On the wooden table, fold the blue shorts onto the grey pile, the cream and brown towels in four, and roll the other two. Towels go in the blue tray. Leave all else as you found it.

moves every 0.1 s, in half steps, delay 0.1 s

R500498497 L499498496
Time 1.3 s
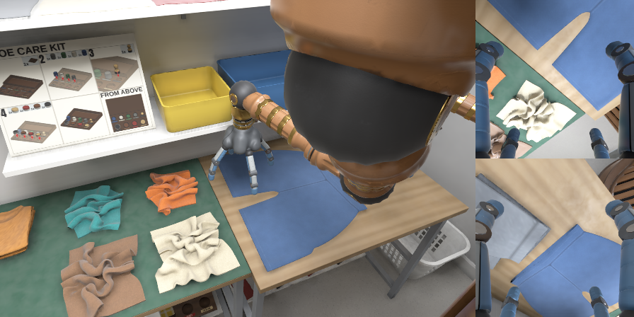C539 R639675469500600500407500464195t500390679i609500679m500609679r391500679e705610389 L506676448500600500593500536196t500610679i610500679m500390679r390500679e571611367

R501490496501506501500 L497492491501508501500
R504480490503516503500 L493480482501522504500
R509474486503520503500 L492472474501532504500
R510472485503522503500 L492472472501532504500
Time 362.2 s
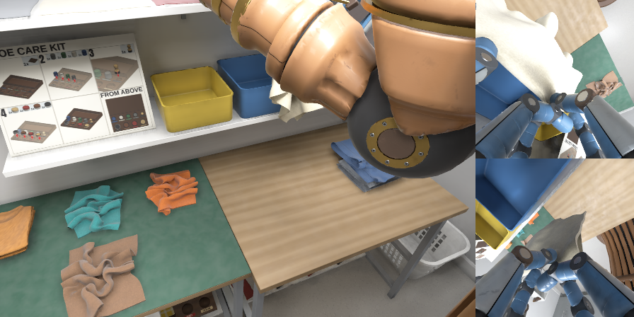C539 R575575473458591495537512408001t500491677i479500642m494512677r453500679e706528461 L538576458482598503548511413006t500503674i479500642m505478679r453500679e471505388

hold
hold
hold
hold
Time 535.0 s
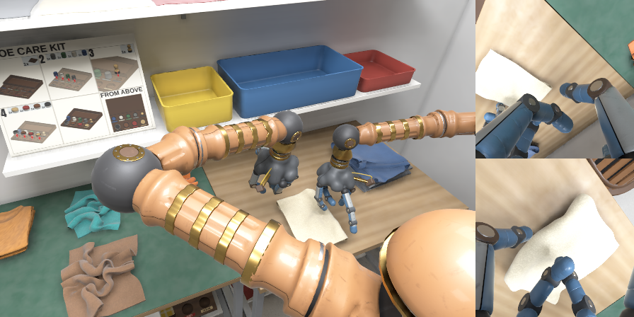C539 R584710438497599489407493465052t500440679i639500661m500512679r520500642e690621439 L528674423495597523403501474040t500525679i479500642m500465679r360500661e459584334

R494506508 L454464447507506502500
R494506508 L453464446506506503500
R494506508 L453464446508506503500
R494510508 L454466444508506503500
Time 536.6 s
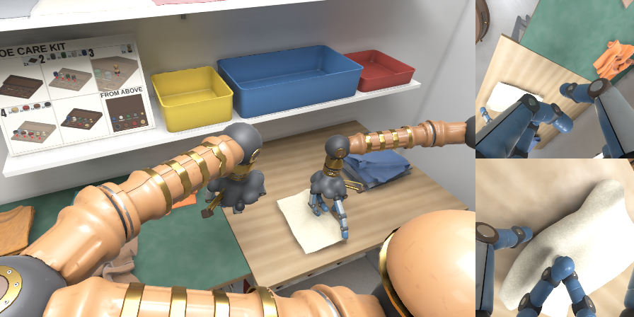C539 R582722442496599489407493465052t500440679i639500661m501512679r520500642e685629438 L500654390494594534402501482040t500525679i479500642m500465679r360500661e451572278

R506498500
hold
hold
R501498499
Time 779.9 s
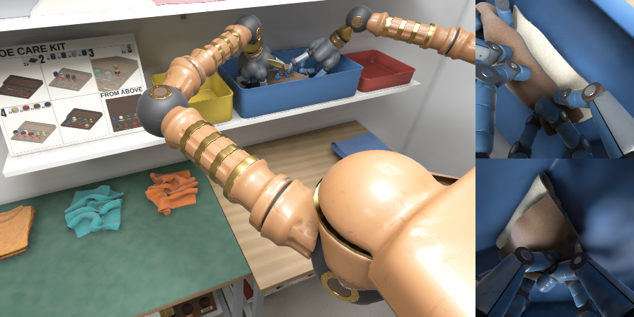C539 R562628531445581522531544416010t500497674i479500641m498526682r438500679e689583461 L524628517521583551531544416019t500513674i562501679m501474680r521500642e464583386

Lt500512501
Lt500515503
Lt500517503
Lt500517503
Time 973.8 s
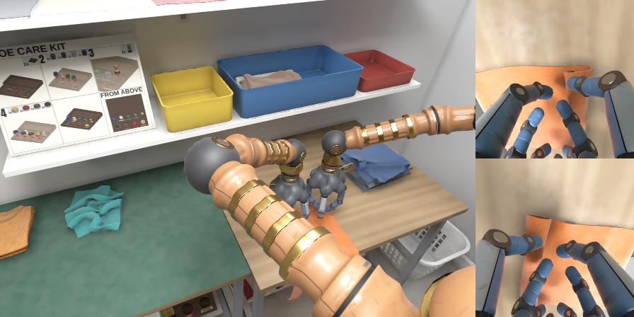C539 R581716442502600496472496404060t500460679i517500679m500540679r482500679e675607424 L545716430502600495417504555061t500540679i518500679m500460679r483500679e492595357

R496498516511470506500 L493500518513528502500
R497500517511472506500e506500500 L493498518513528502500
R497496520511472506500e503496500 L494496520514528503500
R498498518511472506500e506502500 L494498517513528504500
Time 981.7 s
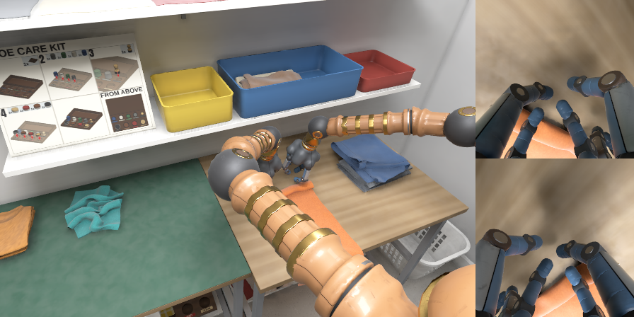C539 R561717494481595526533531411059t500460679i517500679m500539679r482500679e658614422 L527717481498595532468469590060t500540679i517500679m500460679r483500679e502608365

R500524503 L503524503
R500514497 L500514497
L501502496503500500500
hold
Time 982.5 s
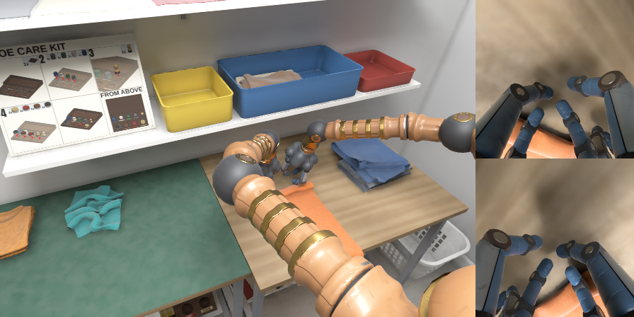C539 R560721495481594527532532411059t500460679i517500679m500539679r482500679e656618421 L526721482498594533468468589060t500540679i517500679m500460679r483500679e504612366

R504500484494500497500 L507500479494500497500e507504504
R504500484494500497500 L506500480494500497500
R507498482492500497500 L506498480492500497500
R509498480492500497500 L509498480490500496500
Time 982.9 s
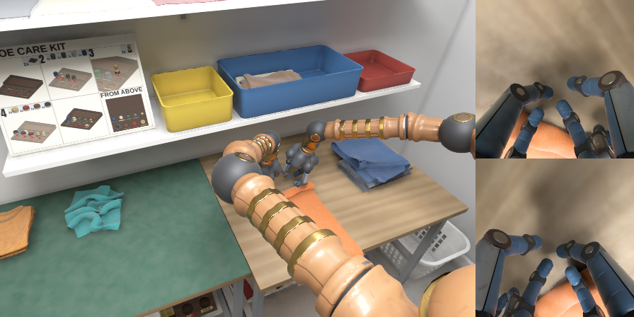C539 R561722492483596522533527410059t500460679i517500679m500539679r482500679e656618421 L528722478499596528468473591060t500540679i517500679m500460679r483500679e503611365

R509498480492500497500 L507496482492500497500
R507496479489500497500 L507496482490500498500
R507496482490500496500e480502494 L507496482492500497500
R506496483492500497500 L506498483492500497500
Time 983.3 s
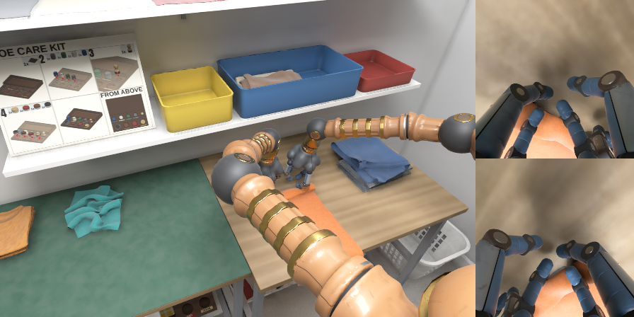C539 R563722488485598515534519408059t500460679i517500679m500539679r482500679e656619421 L529722474501598521467480592060t500540679i517500679m500460679r483500679e503611365

R506496483494500497500 L504498484492500497500
R507498482494500497500 L507498485493500498500
R507498482492500497500 L507498485493500498500
R506498483493500498500 L507496485494500497500
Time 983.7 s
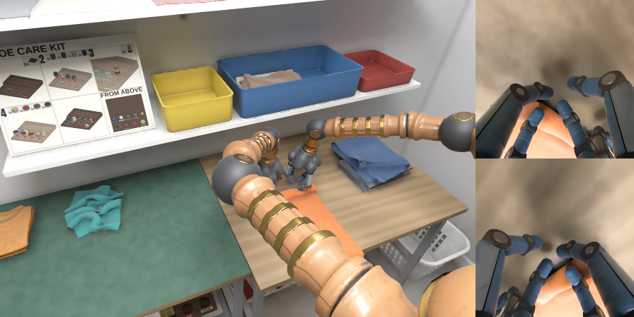C539 R564722484487599510534514407059t500460679i517500679m500539679r482500679e656618421 L530722471503599516467486593060t500540679i517500679m500461679r483500679e503612365

R503498489496500499500 L504498490496500499500
hold
hold
hold
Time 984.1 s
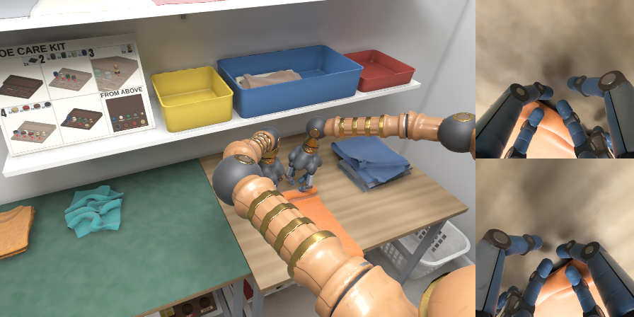C539 R565722482488599507534511407059t500460679i517500679m500539679r482500679e656618421 L531722469504599513466489594060t500540679i517500679m500461679r483500679e504612365

R506498489497500500500 L504496490499500499500
R509498480494500497500 L506496483494500497500
R509496477494500497500 L506496480492500497500
R506496477493500498500 L507498479492500497500e514506509
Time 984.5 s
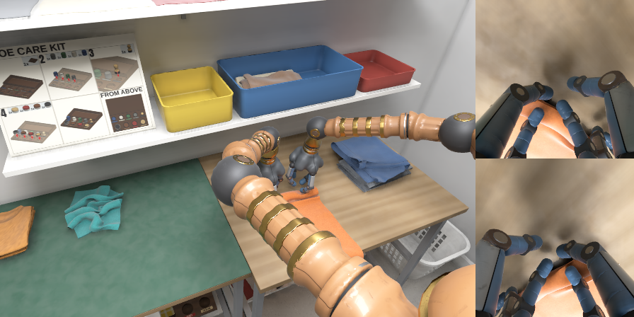C539 R566722480489599505534508406059t500460679i517500679m500539679r482500679e656618421 L532722467506599510466492594060t500540679i517500679m500461679r483500679e503612365

R507498482493500498500 L509498480
R507498482494500497500 L507498482496500499500
R507498482496500499500 L506498483496500499500
R506498483496500499500 L506498483496500499500
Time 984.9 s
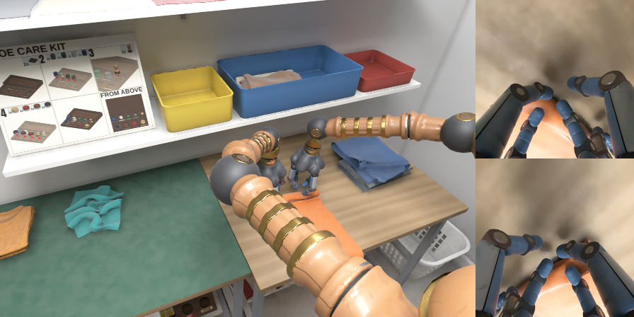C539 R567722476491600500534503406059t500460679i517500679m500539679r482500679e658618421 L533722463507600506466497594060t500540679i517500679m500461679r483500679e502611365

R504498487 L504498487
Re486500497 L503498494
hold
hold
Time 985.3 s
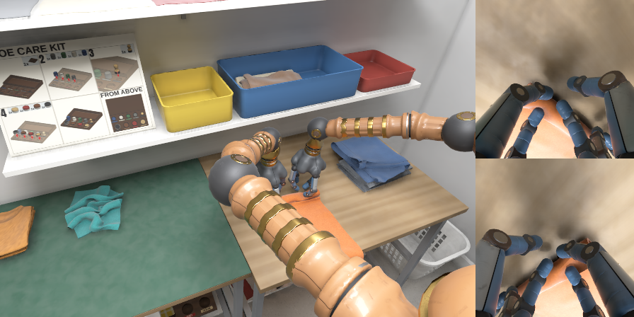C539 R568722474492600499534502406059t500460679i517500679m500539679r482500679e658618422 L534722462508600505466498594060t500540679i517500679m500461679r483500679e502611364

R503500492497500500500 L502500493497500500500
R504502487 L504500487496500499500
R506502486499500499500 L507502485
R507502485 L507504485
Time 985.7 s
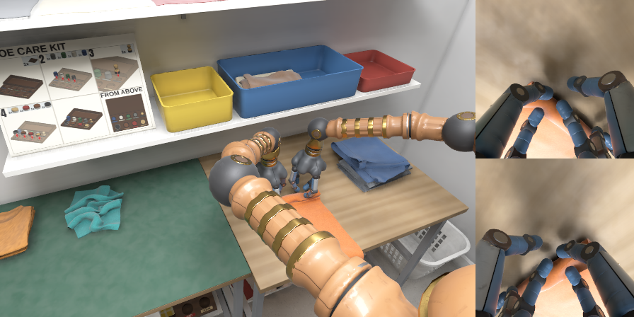C539 R568722473492600497534500406059t500460679i517500679m500539679r482500679e659618422 L534722460508600503466500594060t500540679i517500679m500461679r483500679e502612364

R506504486 L504504487
R506506489 L503504489
R504508490 L503506492
R503506492 L502506493
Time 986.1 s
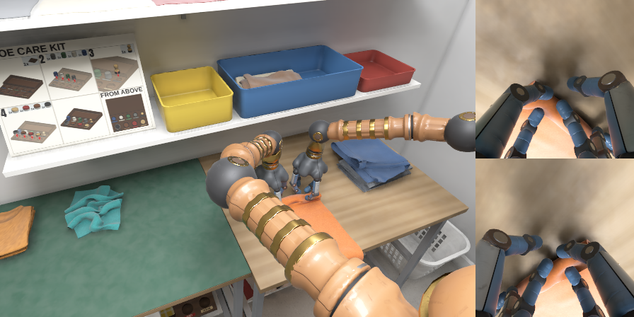C539 R569723470492600497534500406059t500460679i517500679m500539679r482500679e660618422 L535724458508600503466500594060t500540679i517500679m500461679r483500679e500612363

R501504496 L503502494
L501500496
hold
hold
R500498503508500503500 L500496503508500503500
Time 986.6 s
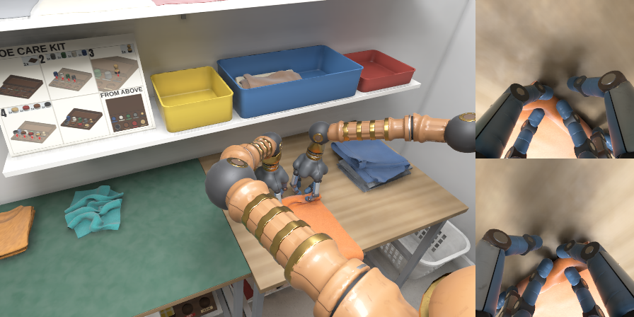C539 R569724470492600497534500406058t500460679i517500679m499538678r482500679e661619422 L535724457508600503466500594060t500540679i517500679m500461679r483500679e500612363

R497496506514500506500 L498492507514500506500e494486497
R497494508518500507500 L497490508517500506500e494482500
R498494510518500507500e514488503 L497492508517500506500
R500492506518500507500 L497492506518500507500
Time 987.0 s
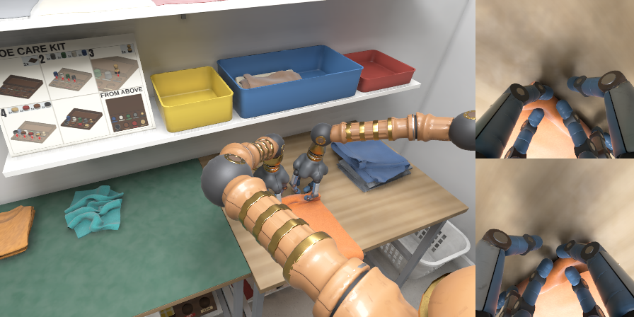C539 R569723471489599505534509406059t500460679i517500679m500538678r482500679e664617423 L535723459505599511466491594060t500540679i517500679m500460679r483500679e498609362

R500492503520500506500 L499494501518500507500
R501496501518500507500 L500494500517500506500
R499494501518500507500 L500494500517500506500
R500494503517500506500 L499494501517500506500
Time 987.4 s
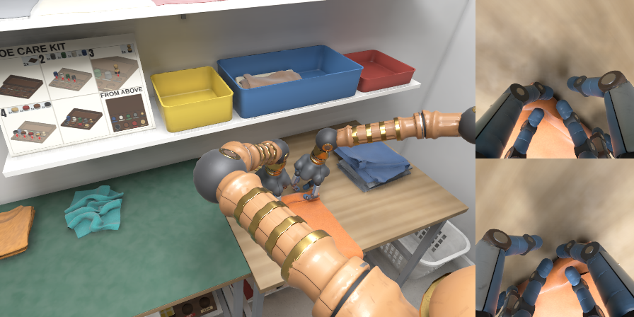C539 R568722473484597518533523408059t500460679i517500679m499539679r482500679e669613424 L534722460500597524467477592061t500540679i517500679m500460679r483500679e495604360

R501494501517500506500e507492502 L500494500517500506500
L501496499511500503500
R500498497
R500498500501500501500 L501498499
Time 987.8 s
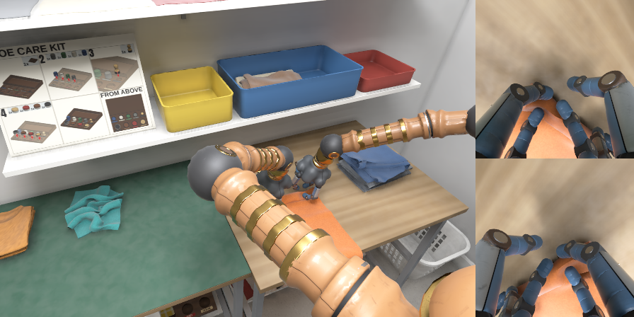C539 R568721474481594528532533411059t500460679i517500679m499539679r482500679e672610424 L534721461496594535468466588061t500540679i517500679m500460679r483500679e493601358

hold
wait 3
R500500497
hold
R503498492508500503500 L502498493508500503500
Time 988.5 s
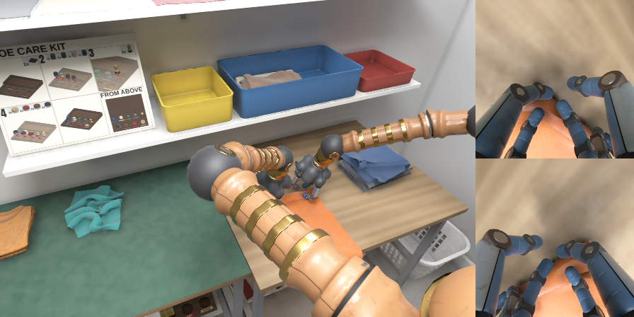C539 R568721474480594529532534411059t500460679i517500679m499539679r482500679e672610424 L534721461496594535468466588061t500540679i517500679m500460679r483500679e492601358

R506496486517500506500 L504496484517500506500
R507494482521500507500 L506494480521500507500e490494493
R509494480521500507500 L507494482521500507500
R509496480521500507500 L507496482521500507500
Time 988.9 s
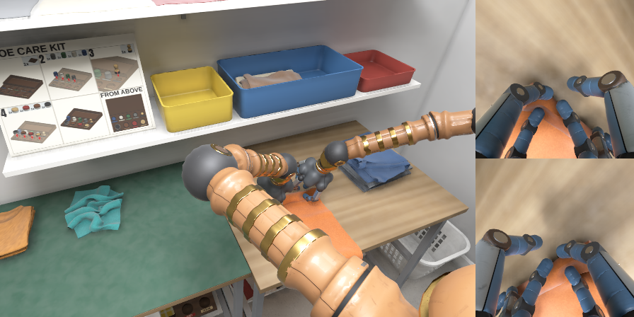C539 R569720472477589538530544415058t500460679i517500679m500538679r482500679e676609424 L534720459493589544469456584060t500540679i517500679m500461679r483500679e490598356

R507498482521500507500 L507498482521500507500
R506498483510500504500 L506498483508500503500
R506500483494500497500e493492501 L507500485494500497500
R506502486486500494500e483482503 L504500484487500496500
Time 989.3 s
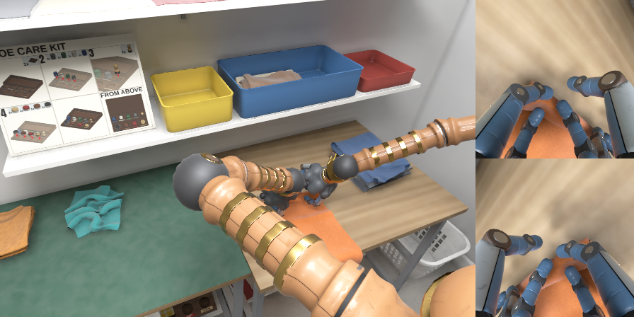C539 R570719468473583549528556422058t500460679i517500679m500538679r482500679e681611424 L536719456489583555472445578060t500540679i517500679m500461679r483500679e486601353

R504502484484500496500 L506500483484500496500
R504500484486500494500 L506500486484500496500e520478517
R504500484486500494500 L506500486484500496500
R506500486484500496500 L506498486484500496500
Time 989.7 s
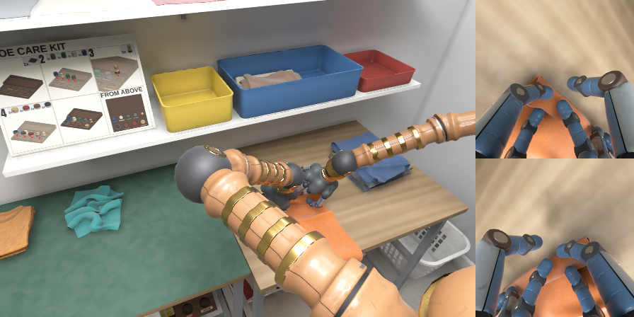C539 R571720465477589540530546416058t500460679i517500679m500538679r482500679e679607424 L537720453492589546470454584060t500540679i517500679m500461679r483500679e488597354

R506500486484500496500 L506502486485500493500
R503498492490500496500 L504500490490500496500
hold
hold
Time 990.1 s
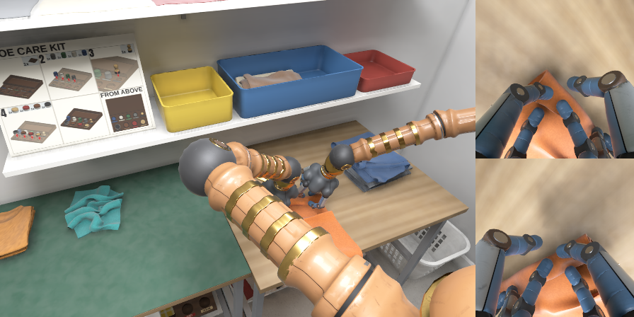C539 R572721463480593531531536412059t500460679i517500679m500539679r482500679e677606424 L538721450496593537468464588060t500540679i517500679m500461679r483500679e490595356

R503498497
hold
R499500504
R497500511
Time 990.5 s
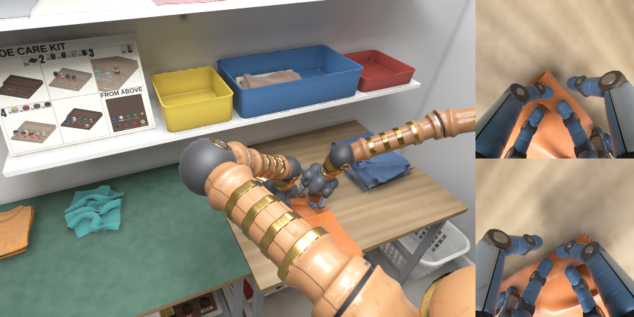C539 R572721462480593531532536412059t500460679i517500679m500539679r482500679e677606424 L538721450496593537468464588060t500540679i517500679m500461679r483500679e490594356

R496500516
R494500514
R496500513
R496498513
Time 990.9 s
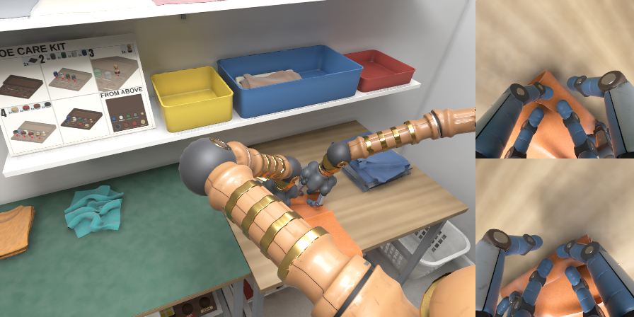C539 R571721466480593531532536412059t500460679i517500679m500539679r482500679e676607424 L538721450496593537468464588060t500540679i517500679m500461679r483500679e490594356

R494500514e480504500
R494500514
R497498508
hold
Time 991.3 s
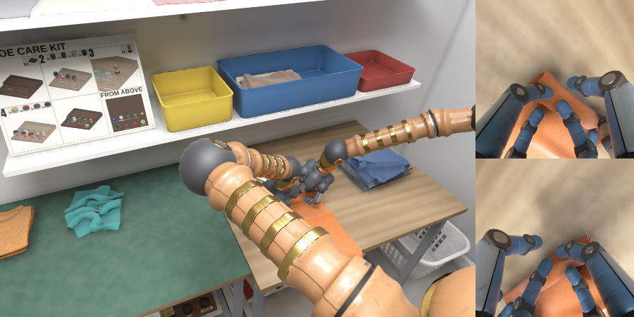C539 R569721469480593531532536412059t500460679i517500679m500539679r482500679e673607424 L538721450496593537468464588060t500540679i517500679m500461679r483500679e490595356

hold
R504488499497500500500 L499488496496500499500
R507476499493500498500 L497476491494500497500
R510470499494500497500 L496472490494500497500e501480499
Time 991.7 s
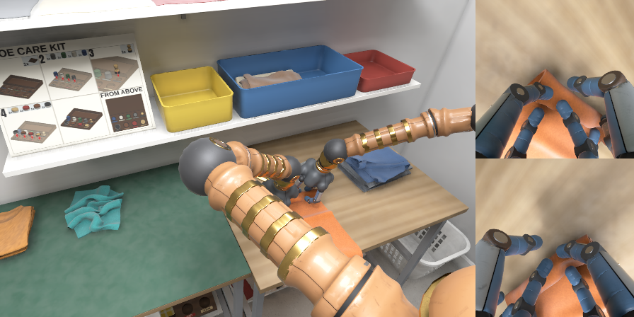C539 R569721470480593530532535412059t500460679i517500679m500539679r482500679e674607424 L538720450496594535468465588060t500540679i517500679m500461679r483500679e490594355

R509470494494500497500 L497474489493500498500e501482499
R509472483492500497500 L503474486492502497500e497494497
R510474473489500497500 L506476480490502496500e500492500
R510478468489500497500 L507478476487500496500e501496501
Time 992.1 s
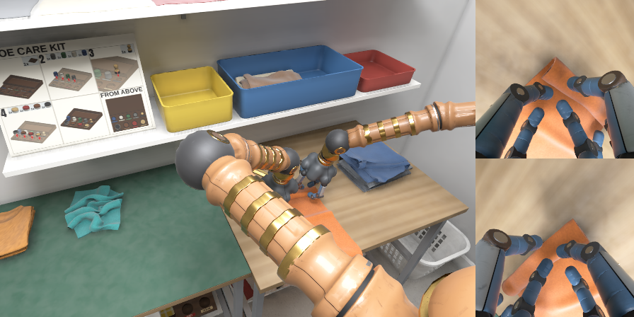C539 R572714468482595525532529410059t500460679i517500679m500539679r482500679e676603424 L538714448498595531468471590060t500540679i517500679m500461679r483500679e489589354

R512478466489500497500 L510476476487500496500e500498500
R513476468487500496500 L510476476489500497500
R513478470489500494500 L509478477489500497500
R506486480 L504486484
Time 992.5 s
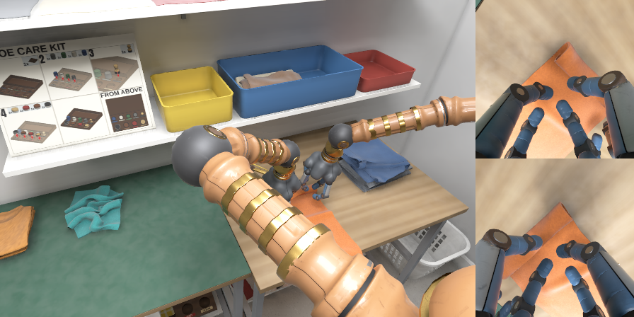C539 R574710461485597516533521408059t500460679i517500679m500539679r482500679e678600425 L539710442501598522467480592060t500540679i517500679m500461679r483500679e488586353

hold
R500498497497500500500
hold
hold
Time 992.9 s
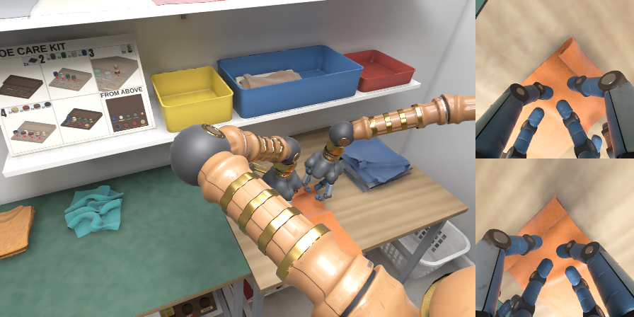C539 R575708458486598513533517407059t500460679i517500679m500539679r482500679e679599424 L540708440502598519467483593060t500540679i517500679m500461679r483500679e487585352

R515502469497498503500 L507500470497500494500
R529504438493498507500e542504498 L513504439497500489500e471508473
R535504427489500508500e551504501 L514504428499500487500e466504466
R532502427489500508500e551512495 L515504429497502486500e466510466
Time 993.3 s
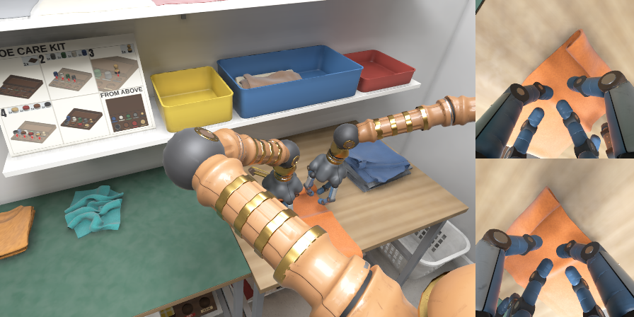C539 R578709452484598510534515407059t500460679i517500679m500539679r482500679e684599424 L541709434506598518466485593060t500540679i517500679m500461679r483500679e484585349

R532504430489498508500e550516494 L516506431495502486500e466516466
R531506431489498508500e548516492 L515506432495502486500e467514463
R532508430487500507500e545518492 L515506432496500487500
R532506430486500508500e551520489 L515506432496500487500
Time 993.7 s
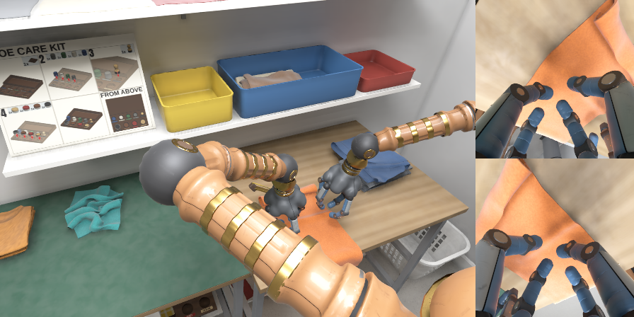C539 R585710436477597502533510406059t500460679i517500679m500539679r482500679e696600423 L545710419517597516466491594060t500540679i517500679m500461679r483500679e476585340

R532504430487498510500e550520488 L515506432497502486500
R532506427489498508500 L515506429497502486500
R533508428487498507500 L515506429495502486500
R529504435490498507500 L514504437496502487500
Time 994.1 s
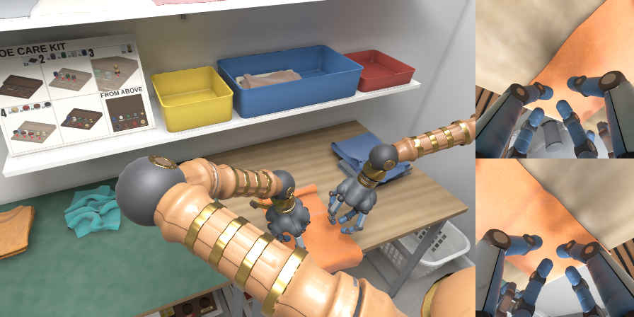C539 R592711420471596494533504406059t500460679i517500679m500539679r482500679e708603420 L549711403526596514466496594060t500540679i517500679m500461679r483500679e469587331

R517502461493500504500 L510502462497500491500
R506500486
L500500500
hold
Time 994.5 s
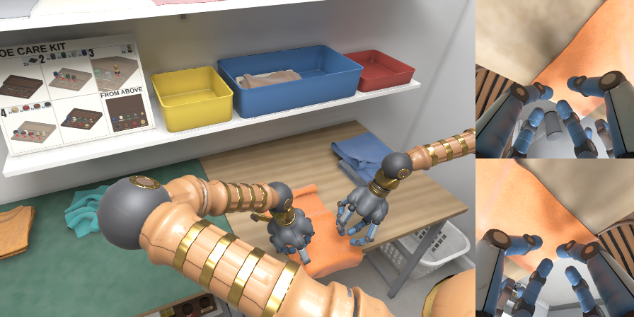C539 R595712411468594489534500406059t500460679i517500679m500539679r482500679e715606418 L551712395532594512466500594060t500540679i517500679m500461679r483500679e465590324

hold
hold
Lt500497500i485500492m500502500r493500500
hold
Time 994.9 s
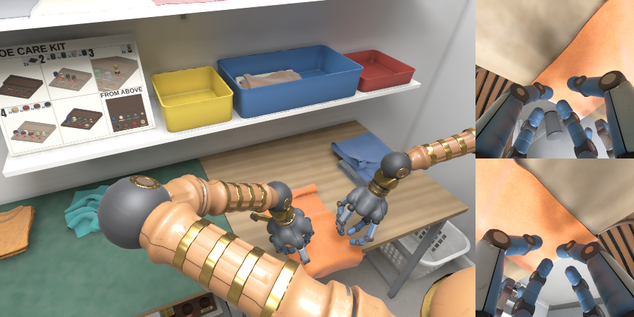C539 R595712411468594488534500406059t500460679i517500679m500539679r482500679e715606418 L551712395532594511466500594060t500540679i517500679m500461679r483500679e465590324

R501500499 Li486500491r493500500
Li486500490r493500500
Li487500490r493500500
Li487500490r493500500
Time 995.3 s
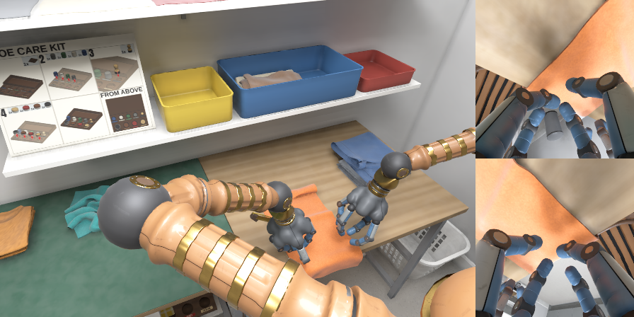C539 R595712411468594488534500406059t500460679i517500679m500539679r482500679e715606418 L551712395532594511466500594055t500537679i500500669m500462679r476500679e465590324

Li489500489r493500499
Li492500491r493500499
Li495500493r493500499
Li496500494r492500500
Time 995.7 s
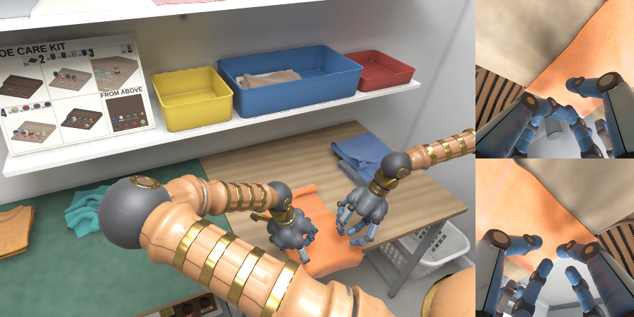C539 R595712411468594488534500406059t500460679i517500679m500539679r482500679e715606418 L551712395532594511466500594055t500537679i485500656m500463679r467500678e465590324

Li497500494r490500501
Li498500495r490500501
Rt500503500i491500498m500498500r493500500 Li498500495r489500501
Ri485500492 Li498500495r489500501
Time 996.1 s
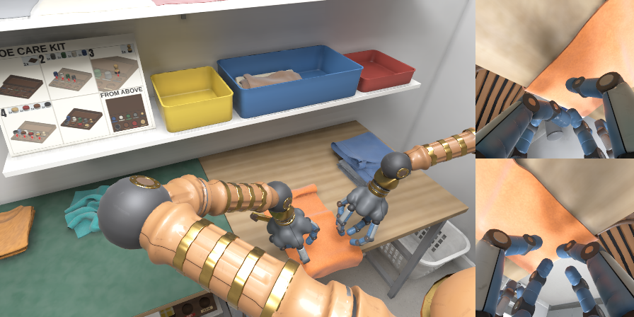C539 R595712411468594488534500406059t500460679i517500679m500539679r482500679e715606418 L551712395532594511466500594055t500537679i481500649m500463679r457500678e465590324

Ri485500491r493500500 Li499500495r489500500
Ri486500491r493500500 Lr489500500
Ri487500490r493500500 Lr490500500
Ri487500489r493500499
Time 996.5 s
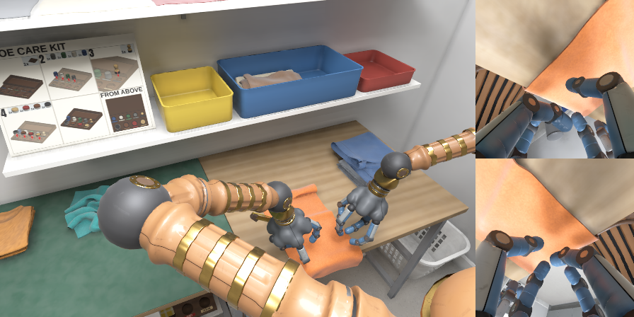C539 R595712411468594488534500406055t500463679i501500670m500537679r475500679e715606418 L551712395532594511466500594055t500537679i480500643m500463679r444500679e465590324

Ri487500489r493500499 Lr497500500
Ri491500490r493500499
Ri493500492r493500499
Ri496500494r491500500
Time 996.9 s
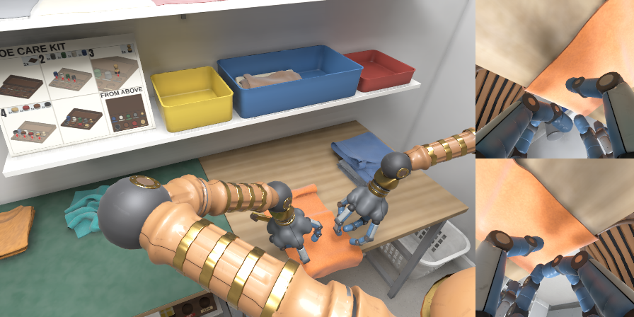C539 R595712411468594488534500406055t500463679i486500658m500537679r467500678e715606418 L551712395532594511466500594055t500537679i480500642m500463679r438500679e465590324

Ri497500494r490500501
Ri498500495r489500501
Ri498500495r489500501
R503500500i498500495r489500501 L501502499
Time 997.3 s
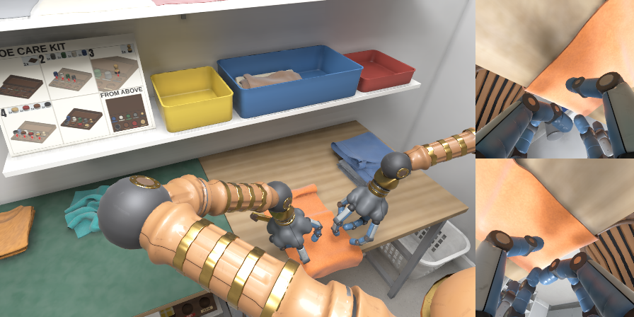C539 R595712411468594488534500406055t500463679i482500650m500537679r456500678e715606418 L551712395532594511466500594055t500537679i480500642m500463679r438500679e465590324

R507514504i498500495r489500500e497506500 L504514501e507510513
R511528509i499500495r489500500e500514500 L506526506e511516523
R513532510r492500500e503520497 L507532507e510530519
R514532509r495500500 L508532506e507534516
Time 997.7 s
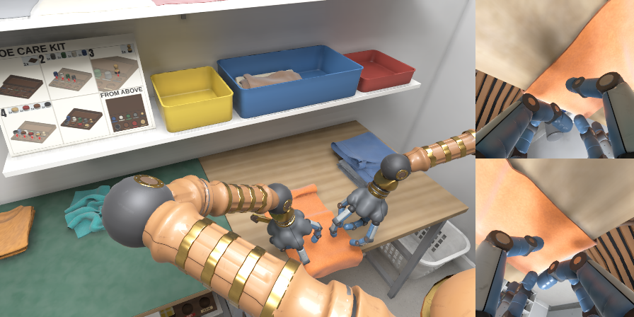C539 R597715412468594488534500406055t500463679i480500644m500537679r443500679e715608418 L551715396532594511466500594055t500537679i480500642m500463679r438500679e466592327

R508528503 L504528504e506528511
R501524499 L501524499e506522511
R500524497 L501524496
R501522499 L500522497
